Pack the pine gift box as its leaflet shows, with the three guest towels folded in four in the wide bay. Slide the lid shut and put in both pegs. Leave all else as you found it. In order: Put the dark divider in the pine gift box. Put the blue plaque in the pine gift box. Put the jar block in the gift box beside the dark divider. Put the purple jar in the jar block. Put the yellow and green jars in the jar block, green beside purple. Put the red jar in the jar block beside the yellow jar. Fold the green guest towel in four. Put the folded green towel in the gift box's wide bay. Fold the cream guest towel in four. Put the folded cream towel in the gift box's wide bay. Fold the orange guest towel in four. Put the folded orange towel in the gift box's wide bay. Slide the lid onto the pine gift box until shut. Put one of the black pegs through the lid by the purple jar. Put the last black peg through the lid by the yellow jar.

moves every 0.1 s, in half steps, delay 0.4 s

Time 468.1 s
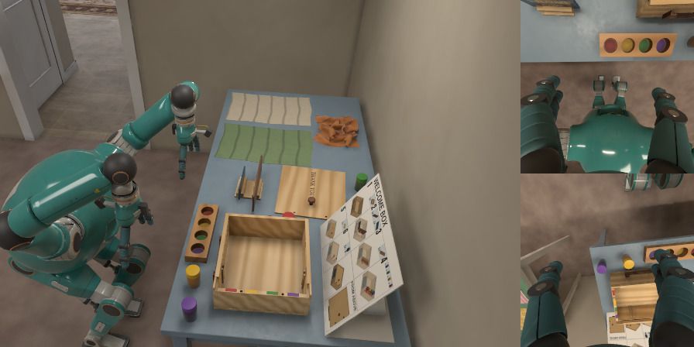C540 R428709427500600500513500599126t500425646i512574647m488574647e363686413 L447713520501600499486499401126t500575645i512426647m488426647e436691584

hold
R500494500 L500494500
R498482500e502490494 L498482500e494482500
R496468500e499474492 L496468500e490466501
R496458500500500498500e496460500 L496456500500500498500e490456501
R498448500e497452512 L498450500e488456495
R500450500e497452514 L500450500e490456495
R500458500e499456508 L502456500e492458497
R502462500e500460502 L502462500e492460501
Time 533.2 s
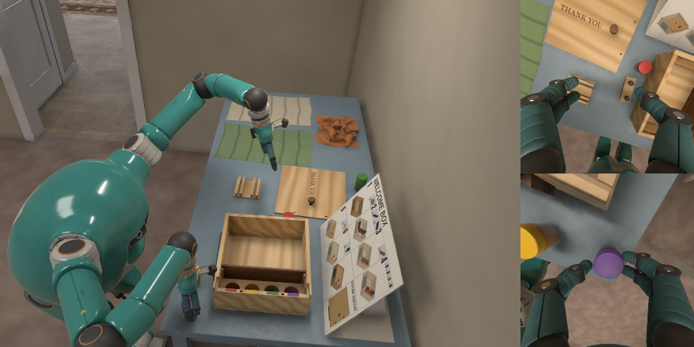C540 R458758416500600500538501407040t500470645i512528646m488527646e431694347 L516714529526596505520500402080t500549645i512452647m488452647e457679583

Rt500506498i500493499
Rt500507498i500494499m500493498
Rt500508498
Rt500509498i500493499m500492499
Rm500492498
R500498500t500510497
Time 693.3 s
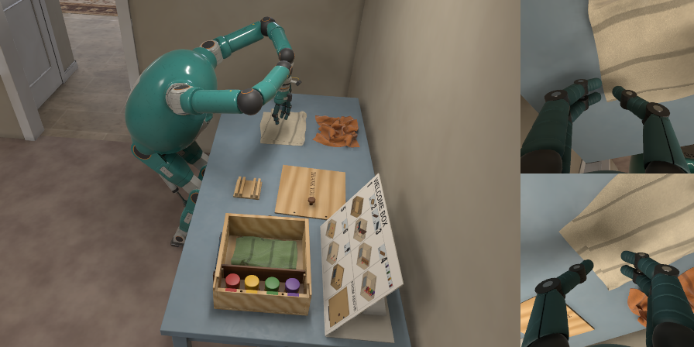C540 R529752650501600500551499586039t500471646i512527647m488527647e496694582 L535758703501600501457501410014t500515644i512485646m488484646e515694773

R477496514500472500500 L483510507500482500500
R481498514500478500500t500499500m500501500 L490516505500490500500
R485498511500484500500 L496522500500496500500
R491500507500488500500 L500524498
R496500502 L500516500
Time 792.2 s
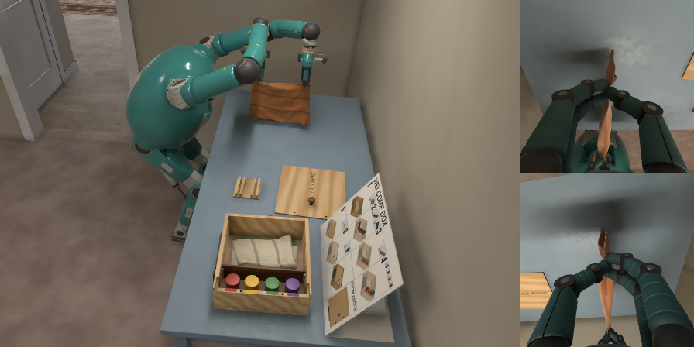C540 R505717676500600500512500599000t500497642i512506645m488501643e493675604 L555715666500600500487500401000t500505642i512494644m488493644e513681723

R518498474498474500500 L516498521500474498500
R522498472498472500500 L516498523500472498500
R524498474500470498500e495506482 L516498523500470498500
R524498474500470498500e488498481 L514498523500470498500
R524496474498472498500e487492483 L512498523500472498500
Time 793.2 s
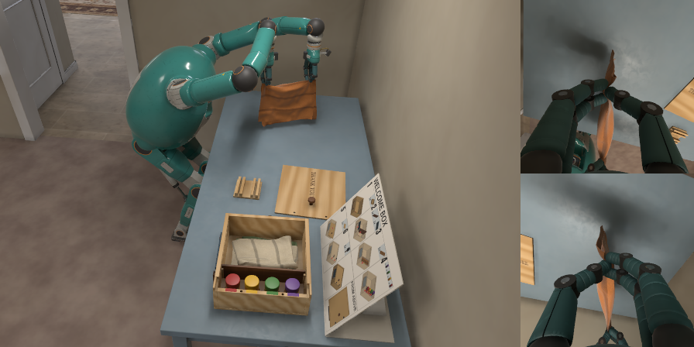C540 R514716664502600500471501596000t500497642i512506645m488501643e491678596 L562714676503600500529499404000t500505642i512494644m488493644e514680730

R532498477498472498500e494496495 L504498520500470498500
R534498477498470498500t500513493 L503498518498470498500
R534498479498470498500 L503496518498472498500
R537498481498470498500e500500500 L501496516498472498500t500487494
R537498481498472498500e496490502 L501496516498470498500
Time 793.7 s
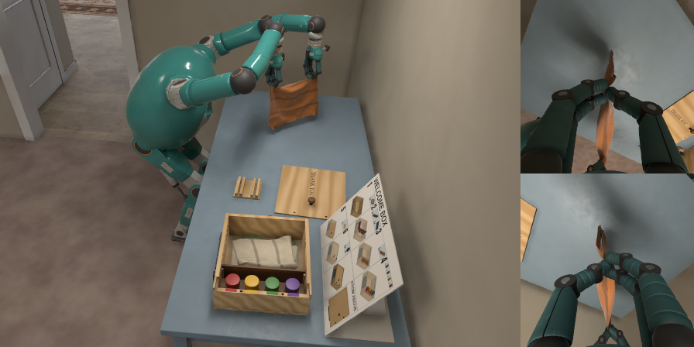C540 R522716658505600500446503584000t500498642i512505645m488501643e490679593 L565714682505600500554497416000t500505642i512493644m488494644e515679735

R537496481498472498500m500491496e500494504 L499498514498470498500
R539498483498470498500e507502507 L499498514498472498500t500487493i500512495m500511495
R541498485498470498500t500513493 L499498512498472498500
R541498487498472498500i500487494 L497498512498470498500e495488514
R541498487496472498500 L497496510498470498500
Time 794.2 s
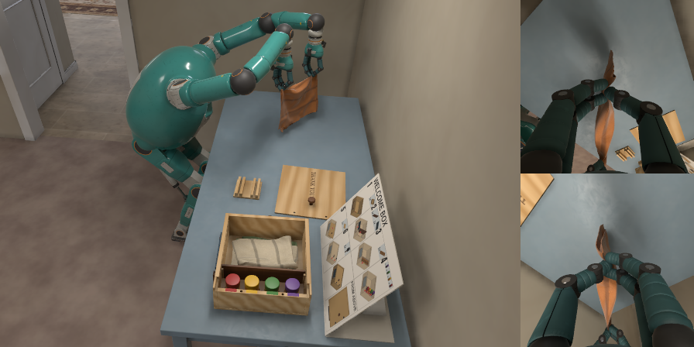C540 R532715652506600499425505566000t500498642i512505645m488501643e489679593 L566713687506600499575495434000t500504642i512493645m488494644e515678741

R541498489496470498500 L497496508498472498500i500513494
R541498491498470498500 L496498506498472498500
R539498491498472498500 L494498504498472498500
R538498493498476496500i500487494 L494498504498476500500m500511495
R530498496498480498500 L496498504498480500500
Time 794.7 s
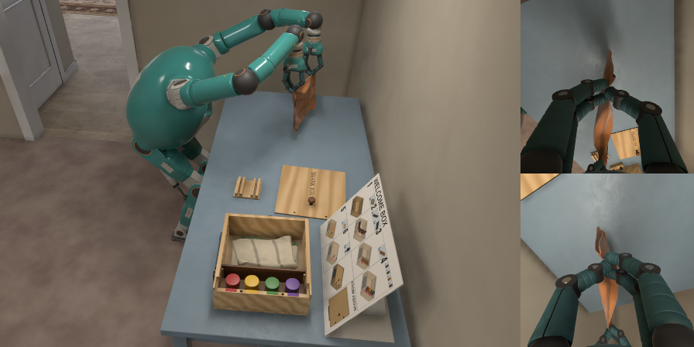C540 R543715648508600499410507543000t500499642i512505645m488501644e492681595 L565712690508600499590492458000t500504642i512493645m488494644e514675745

R524498496498484498500 L498500502498484498500
R516500497498490498500t500513492 L498500500500490498500
R510500499498494498500 L498500500500494500500m500511495
hold
Lt500486493
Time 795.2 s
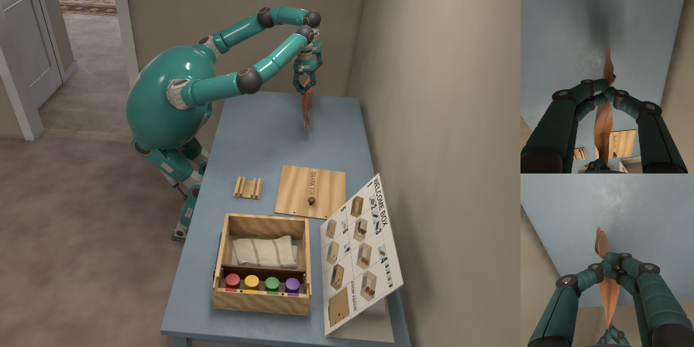C540 R554714646509600499402509520000t500499642i512505645m488501644e496682600 L564712691510600499598490480000t500504642i512493645m488494644e513674748

hold
hold
hold
Lm500512494
hold
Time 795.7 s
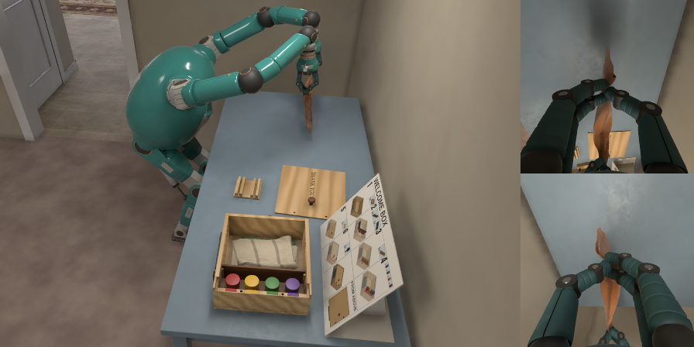C540 R556714645510599498402510514000t500499642i512505645m488501644e496682602 L564712692510599499598490486000t500504642i512493645m488494645e513674748

hold
R494508500 L494506500
R486516501 L486516503
R478524502e492504477 L478524504
R474530504502498502500e492508475 L474530504
R470534504e490508473 L470534504
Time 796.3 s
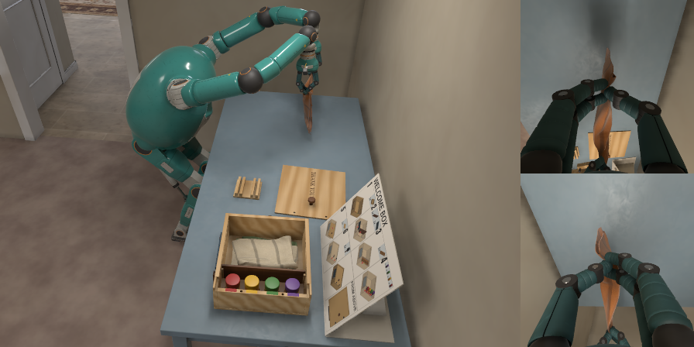C540 R556714645511599498402511514000t500499642i512505645m488501644e496682602 L564712692510599499598490486000t500504643i512493645m488494645e513674748

R470536504e492512475 L468536505
R466534505 L466534505498498502500
R464536505500500502500 L464536507
R464536505 L462534505500500502500
R464536505500500502500 L462534505
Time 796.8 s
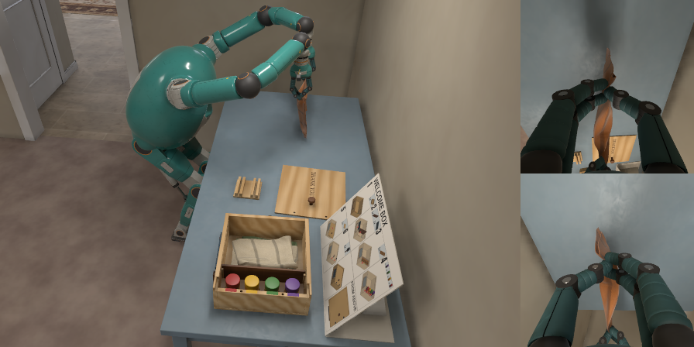C540 R549722646510600499401510513000t500499642i512505645m488501644e494684595 L557720693510599499598490486000t500504643i512493645m488494645e513675755

R464534505500500504500 L462534505500500504500
R464536505 L462536505
R462536505 L462536505500500504500
R462534505500500502500 L462534505
R464534505500500504500 L462534505
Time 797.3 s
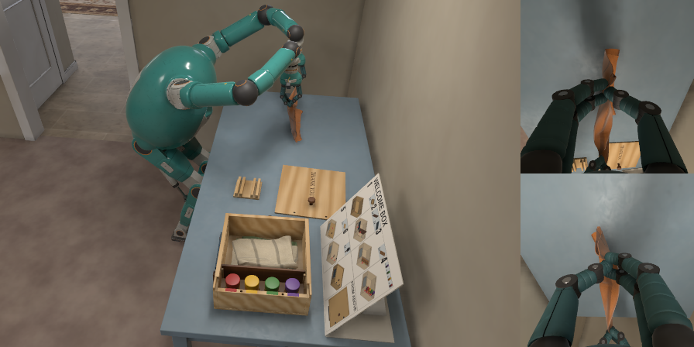C540 R539732647509600499401509514000t500499642i512505645m488501644e492688589 L547729694509600499599491486000t500504643i512493645m488494645e513676763

R464536505 L462534507500500502500e497502514
R464536505 L462536507500500504500e497502512
R462536505500500502500e493504491 L462534505
R462536505500500504500 L462534505500500502500
R464534505 L464534505500500502500
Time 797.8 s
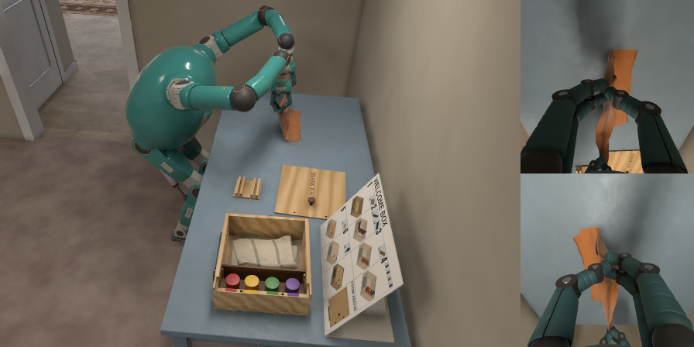C540 R529741649506600499401506514000t500499642i512505645m488501644e490692584 L537739695507600499599493486000t500504643i512493645m488494645e513679767

R464536505500500502500 L462536505500500504500
R464536505500500502500 L462536505
R462536505500500504500 L462536505500500502500
R462536505 L462534505500500504500
R464536505500500502500 L462534505
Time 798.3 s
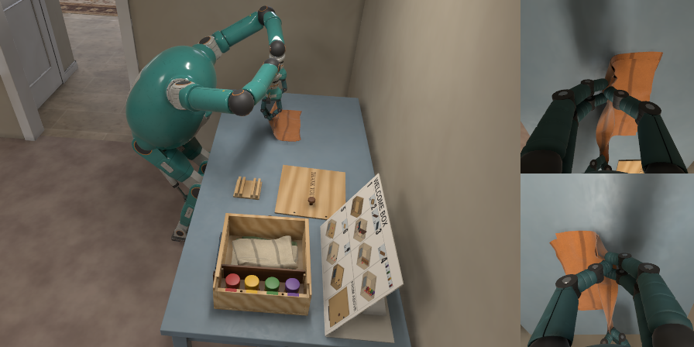C540 R519751650505600500401505514000t500499642i512505645m488501644e489694581 L527749697505600500599495486000t500504643i512493645m488494645e513680770

R464534505 L464534507
R468530505500500502500 L466530505500500502500
R470524504 L470524504e502502498
R472520504500498502500 L472520504500500502500e502502498
R474518504500500502500 L472516504500500502500e502502498
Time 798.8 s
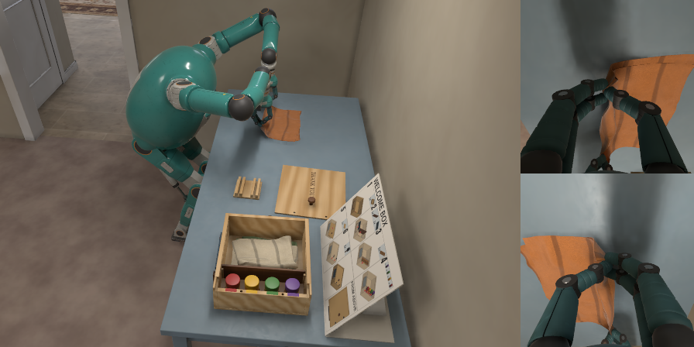C540 R508761652502600500401502514000t500499642i512505645m488501644e488698579 L516759698503600500599497486000t500504643i512493645m488494645e514683771

R476516504500500504500 L474514502e502500498
R476514504 L474514502500500502500
R478512504e502500502 L478512504
R482510501e500498500 L482510503500500502500
R488506501e500498502 L490506501
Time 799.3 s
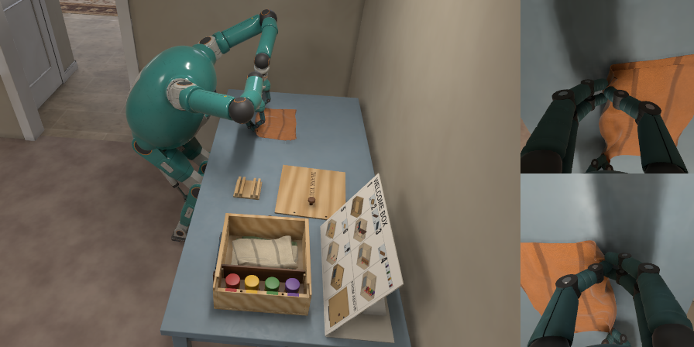C540 R500767653501600500401501514000t500499642i512505645m488501644e489701579 L508765700501600500599499486000t500504643i512493645m488494645e514684770

L496504500
hold
hold
L498498500
R498498500t500509495i500490495m500494497 L496496500t500490495i500510496m500509496
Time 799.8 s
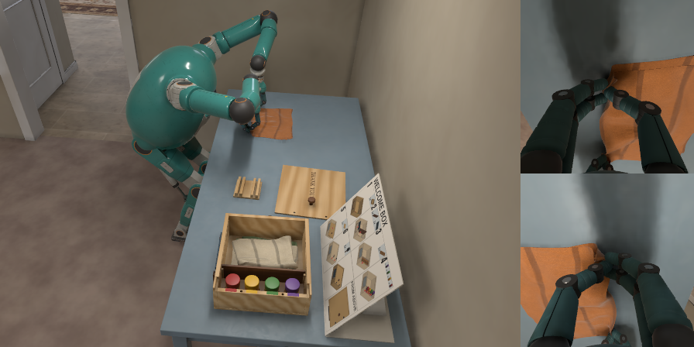C540 R496769654500600500401500513000t500499642i512504645m488501644e489702579 L504767700500600500599500486000t500504643i512493645m488494645e515685769

R496496500t500497500i500501499m500505501 L496494500t500501499i500501499m500500499
R496494500t500491503i500505501m500509503 L498494500t500509502i500495501m500494501
R496494500t500482504i500514502m500516503 L498496500t500515503i500489502m500488502
R496496500t500486504i500508502m500509503 L496496500t500512503i500491502m500491502
R496496502t500485502i500512501m500513501 L496496500t500511502i500490501m500490501
R496494502t500497500i500503500m500504500 L496496500t500504500i500496500m500496500
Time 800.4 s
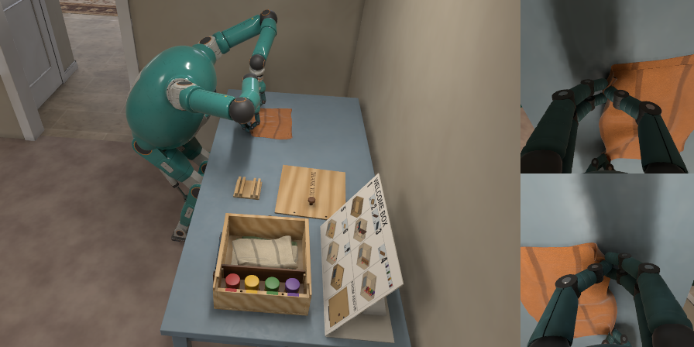C540 R495769654500600500401500514000t500498642i512505645m488503644e489701579 L503767700500600500599500486000t500505643i512493645m488493645e515684770

R496494500t500493500i500508500m500509500 L496496500t500506500i500494500m500494500
R496496500 L496494500
R496496500 L496494502
R496494500 L496494502t500503500i500497500m500497500
R498484500m500502500 L498486500
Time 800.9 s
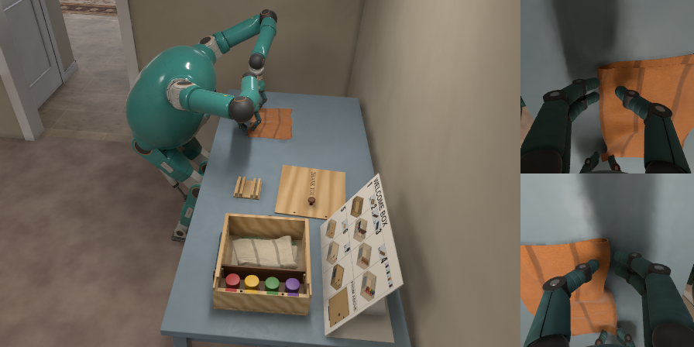C540 R494767654500600500401500513021t500480646i512518647m488517647e489700580 L502765700500600500599500486022t500520646i512481647m488481646e514684770

R500474500t500498500i500502500m500503500 L500474500t500503500i500497500m500497500
R500466500 L502466500t500502500
R500462502t500497499i500503499 L502464500t500502500i500498500m500498500
R500466502500508500500 L508466499500506500500
R500474502500516500500m500502500 L516474499500514502500t500501500i500498500m500498500
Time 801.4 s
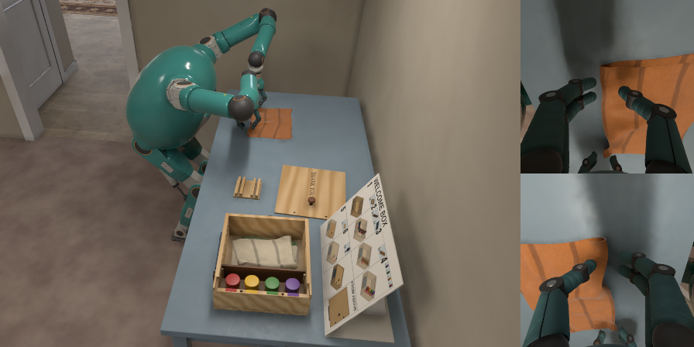C540 R493764654500600500401500513030t500476646i512523647m488523647e489699579 L501762700500600500599500486032t500525646i512476647m488476647e514682770

R500484506502524500500t500499500i500501500 L526484500500524502500m500499500
R503490508502530500500t500499500i500501500 L534490499500532500500t500501500m500499500
R503492510500534500500e503486510 L540492499498534500500m500499500e500506506
R503494510500536500500t500499500i500501500e503486508 L540492499498534500500t500501500
R501494510500536500500i500501500e503486510 L540492499500536500500m500499500
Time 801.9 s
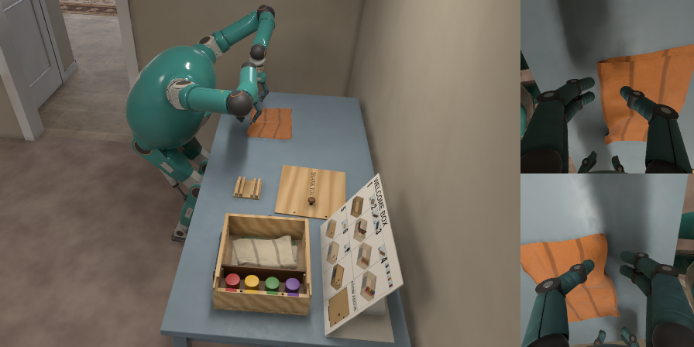C540 R493756654500600500402500521036t500473645i512526646m488526647e487695580 L504754700500600500598500479037t500527646i512474647m488474647e512680773

R501492510500534500500t500499500i500501500m500501499 L540492499500536500500t500501500i500499500m500499500
R503492510502536500500 L540492499498536500500
R503492510502536500500t500499500i500502500m500502500 L540492499498536500500t500501500i500498500m500499500
R503492510500536500500t500499500i500501500 L540492497500536500500t500501500m500499500
R503494512500536500500 L538494495500536500500
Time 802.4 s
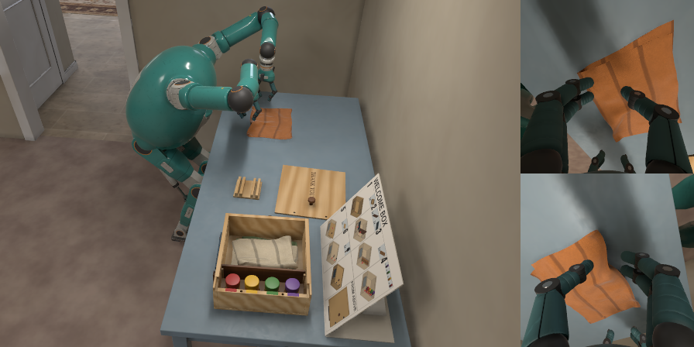C540 R494754657500600501414500552038t500472645i512527646m488527647e488691582 L514752700499600500585501448039t500528646i512473647m488473647e512682774

R505498516502534500500 L533496487500534500500
R510500519502534498500 L530500479500534500500
R514500525500536498500 L526502470500536500500
R516502529500536500500e516490529 L523504464500536500500
R517504531500534500500e517490531 L521506460500536500500
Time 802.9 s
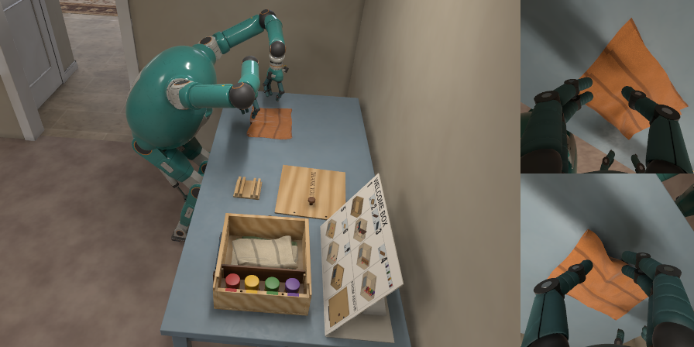C540 R495752660500600501437499578041t500470645i512528646m488529647e489689584 L525749699498600500563501423041t500530646i512471647m488472647e514685773

R517504531502534498500e515492531 L521506458498536500500
R517504531502536498500 L521506460498534500500e511506457
R517504531502536500500 L521506462500534500500
R517504531500536500500 L523504460500536498500
R516506529500534498500 L521506460500534500500
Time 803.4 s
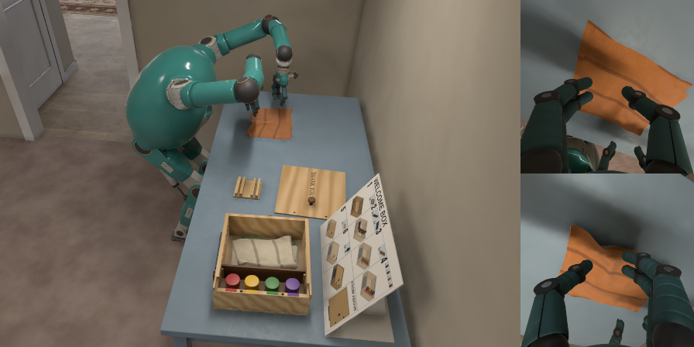C540 R499753667501600501466499594041t500470645i512528646m488529647e493687591 L532750690498600501533502406041t500530646i512471647m488472647e518688764

R514504529502532498500 L519504464500532500500
R514504525502528500500 L518504468498528500500
R509502517500522500500 L514504477498522500500
R507502513500514498500 L509502483500514500500
L503500492500508498500
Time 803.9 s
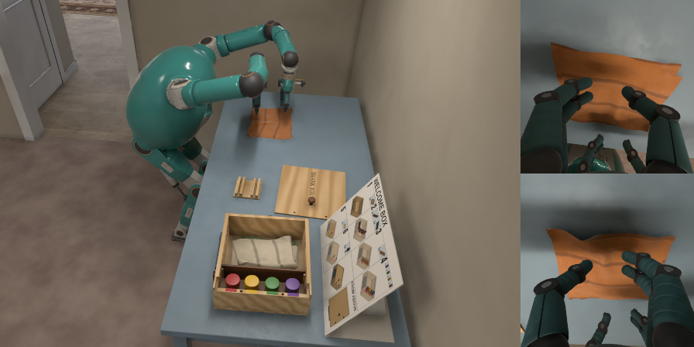C540 R503754676502600501499499600041t500470645i512528646m488529647e497686600 L537752679497600502501502400041t500530646i512471647m488472647e521691752

R500500502502502500500
hold
hold
R498510498498498500500 L500510500500498500500
R494522496498496500500 L498522500500496500500
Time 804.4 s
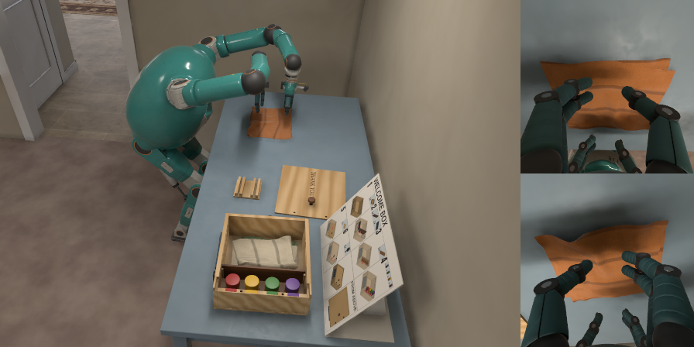C540 R505754680502600501514499599041t500470645i512528646m488529647e499686605 L540752674498600502486501401041t500530646i512471647m488472647e522693746

R492532497500496500500 L496532500500494500500
R492538495500494500500e504512500 L496538498500494500500
R490542495500494500500 L494542500500494500500
R490540497500494500500 L494540500500494500500
R492534497498494502500 L496532500500494500500
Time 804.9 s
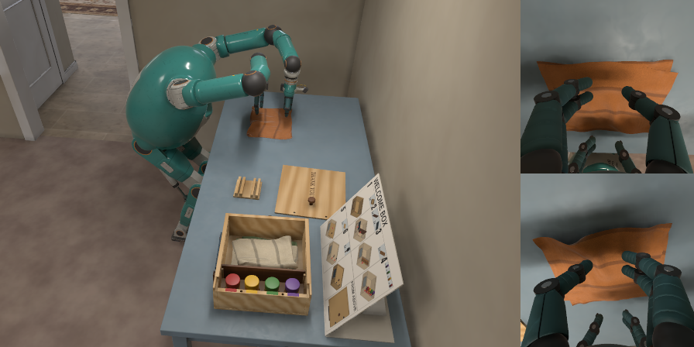C540 R504758679502600501512499599041t500470645i512528646m488529647e500687605 L540755674498600502488501401041t500530646i512471647m488472647e522694746

R496526496 L498526500
R498520498500498500500 L500520500
R498518500 L500516500
R500516500 L498514500
R500514500 L498514500
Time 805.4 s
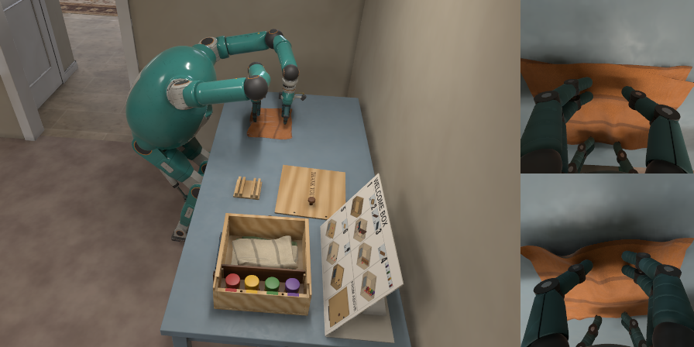C540 R502768678501600500507500600041t500470645i512528646m488529647e501691605 L539765674498600502493501400041t500530646i512471647m488472647e523699746

R500510498 L500508500
Ri500501501 L500508500
hold
Ri500502501 Li500501500
hold
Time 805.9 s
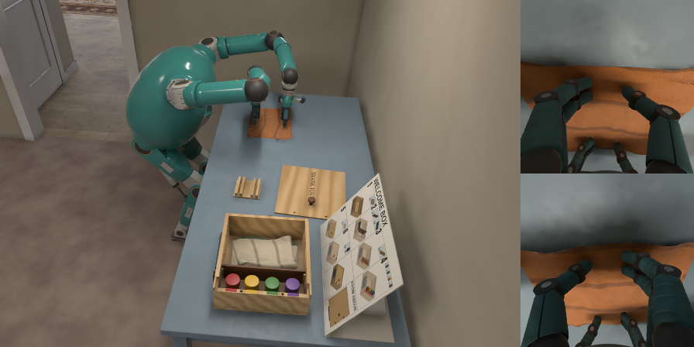C540 R501771678502600501506499600041t500470645i512528646m488528646e502694605 L538769674499600501494501400041t500530646i512471647m488472647e524701746

Lt500501500
R500508498 Lt500500499m500501500
Rt500506499i500497500m500495499 L500506500t500496499i500504499m500504499
Rt500512497i500492499m500490498 Lt500491498i500507498m500507498
Rt500517495i500488497m500487496 Lt500486497i500511498m500511497
Rt500517495i500486497m500486497 Lt500484496i500512498m500512497
Rt500510497m500491498 Lt500487496i500511498m500510498
Rt500502501i500496501m500496501 Lt500494499i500506499
Rt500498502m500500501 Lt500500501i500503500m500502500
Rt500495503i500503502m500503502 Lt500504502i500499501m500498501
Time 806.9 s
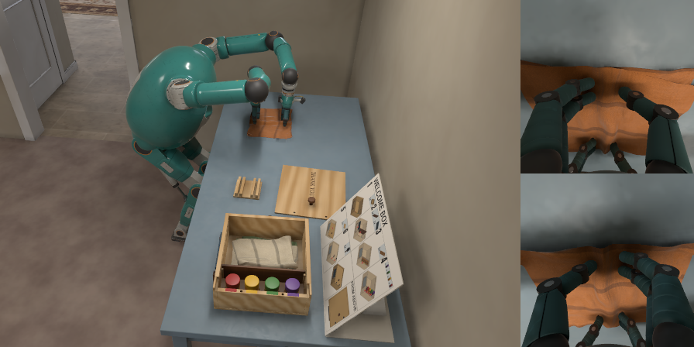C540 R501771678502600501506499600025t500480643i512522645m488521645e502694605 L538769674498600502494501400029t500522644i512476645m488477645e524702746

Rt500492503i500506502m500507502 Lt500508503i500495502m500494502
Rt500489504i500509503m500510503 Lt500511504i500492503m500492503
Rt500489503i500509503m500510502 Lt500510503i500492503m500493502
Rt500490503i500509503m500509502 Lt500509502i500492502
Rt500491502i500508503m500508502 Lt500507502i500493502
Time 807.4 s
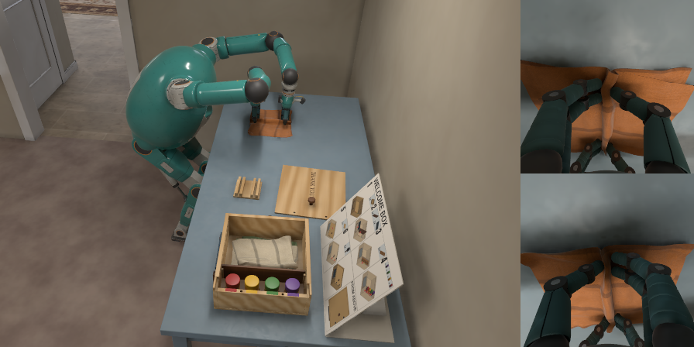C540 R501772678501600501506499600010t500487642i512514644m488513644e502694605 L538769674498600502493502400011t500513642i512485644m488485644e524702746

Rt500492502i500508503 Lt500506502
Rt500497501i500504502m500503501 Lt500503501i500497501
Rt500505499i500498500m500497499 Lt500495498i500504499m500504499
Rt500512497i500493498m500492498 Lt500488496i500509498m500509498
Rt500518494i500489496m500488496 Lt500484495i500512497m500512497
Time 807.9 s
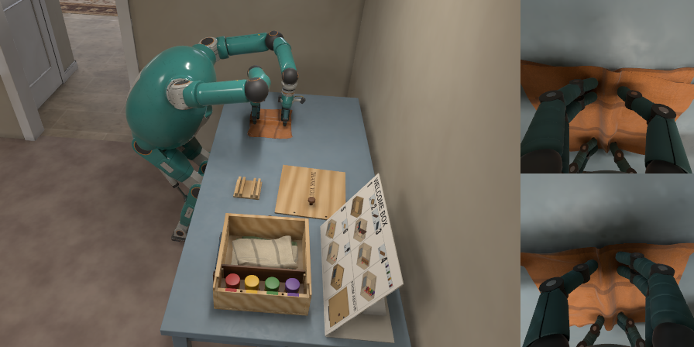C540 R501771678502600501506499600027t500477645i512520646m488522646e502694605 L538769674498600501493501400029t500524645i512478646m488478646e524701746

Rt500517493i500488496m500487496 Lt500485495i500512497m500512497
Rt500512495i500490497m500490497 Lt500488496i500511497m500510497
Rt500504500i500496500m500496500 Lt500495499i500506499m500505499
Rt500499502i500499501m500499501 Lt500500501i500502500m500502500
Rt500497503i500500502m500501502 Lt500503502i500499501m500499501
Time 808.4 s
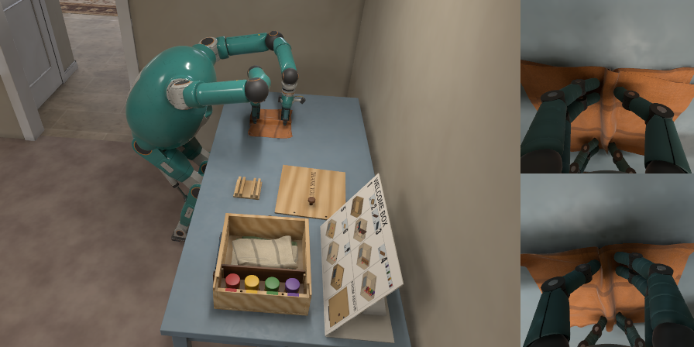C540 R501771678501600501506499600015t500484643i512516644m488517645e502694605 L538769674498600502493501400014t500515642i512483645m488484645e524702746

Rm500500501 Lt500509505i500494503m500494503
R500502500 Lt500510505i500493504m500493503
Rt500501500i500499500m500499500 Lm500495502
Rt500505498i500496499m500496499 Lt500498499i500501500m500503499
Lt500490496i500507498m500509497
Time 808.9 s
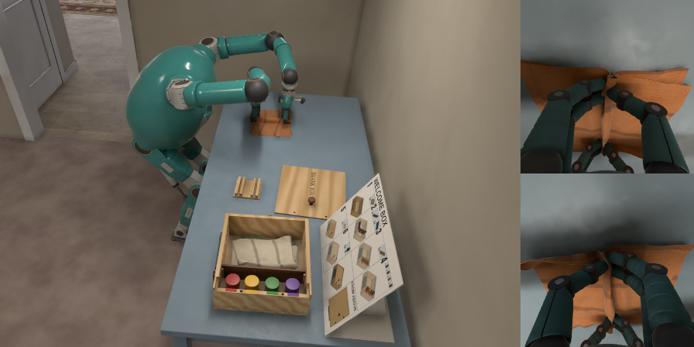C540 R501772678501600501506499600001t500492641i512510643m488511644e502694605 L538769674498600502493501400001t500508641i512490643m488490644e524702746

Rt500504499 Lt500487494i500509496m500511496
Rt500506499i500495499m500495499 Lt500487494i500509496m500510496
Rt500511496i500490497m500491497 Lt500488494i500510496m500510496
Rt500512494i500489496m500490496 Lt500487494m500510496
Rt500513494i500488496m500489496 Li500511496
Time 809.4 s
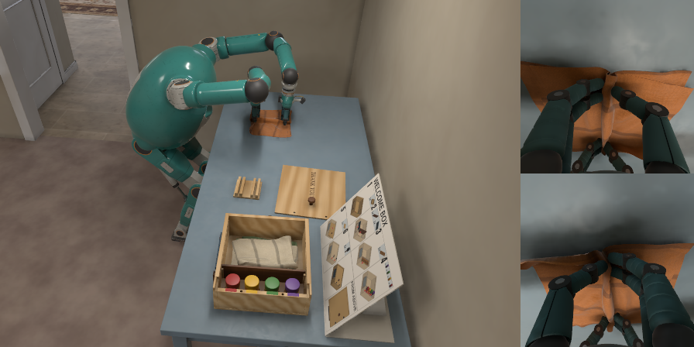C540 R501772678501600501506499600000t500492641i512509644m488509644e502694605 L538769674498600501493501400007t500512644i512488645m488488645e524701746

Lt500487494m500510496
hold
Rt500513493i500487495m500489495
Rt500514493 Lt500486493m500511495
Li500512495
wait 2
R500494500 L502490500
R498480500 L502478500e496480498
R498470500m500488495 L504468500e496478496
R498466500i500487494 L502466500
R498464500 L502464502
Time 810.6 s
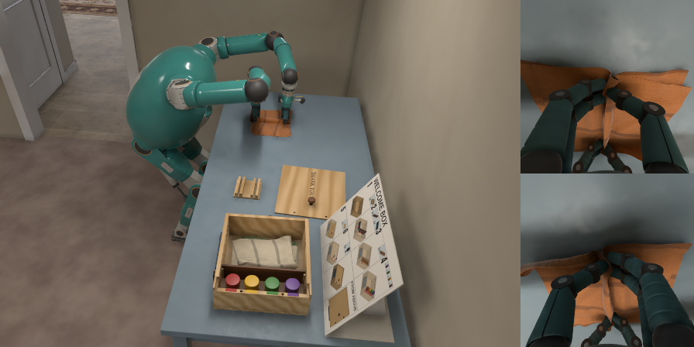C540 R502771678501600501506499600000t500494642i512508645m488508645e502694605 L538769674498600502493501400000t500508642i512491644m488492644e524702746

R498464500t500514493e490474499 L502464502
R498464500 L502464500
R498464500 L502464500
R498460500 L504460500
R498454500 L504454500
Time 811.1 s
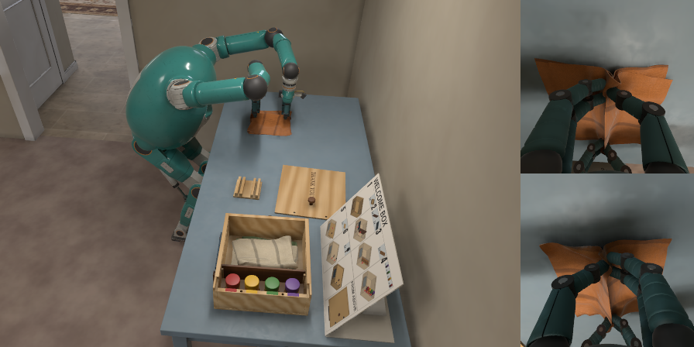C540 R501764678501600501506499600000t500494643i512507645m488507645e501690604 L538761674498600501493501400000t500508642i512491644m488492644e523697746

R498448500i500486494 L504446500
R496444502m500487494 L502444500
R496442502 L504442500
R498444502t500515492e484468501 L504444502
R502446506 L508444505
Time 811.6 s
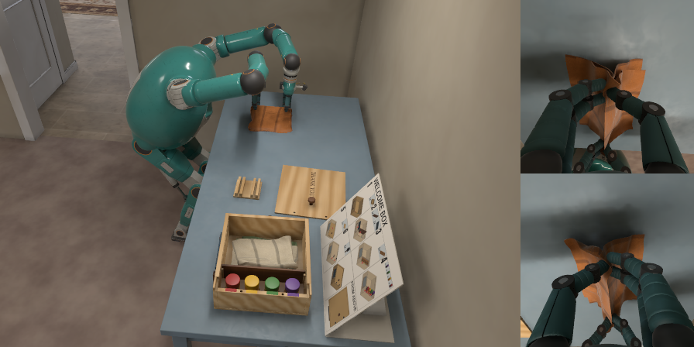C540 R501753678502600501506499600000t500494643i512507645m488508645e498684603 L539751674498600501493501400000t500508642i512491644m488492644e521692746

R505448510 L513446509
R509450517 L517450515500498500500
R512452523 L520452522
R516454529 L524454526
R519456531500498500500 L529454530
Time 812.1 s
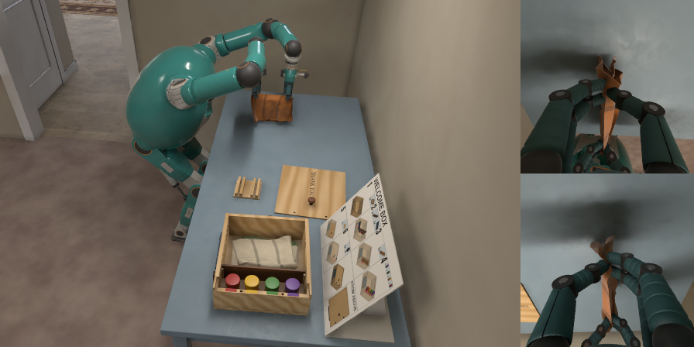C540 R502738678502600500506499600000t500494643i512507645m488508645e494677604 L539736675498600501493501400000t500508642i512491644m488492644e519686745

R519458533 L529456530
R519458533 L529456530500498498500
R519458533e497480540 L529456530e491480507
R519460531498498500500e495480541 L527458530498498500500e490480505
R512468525 L522466524
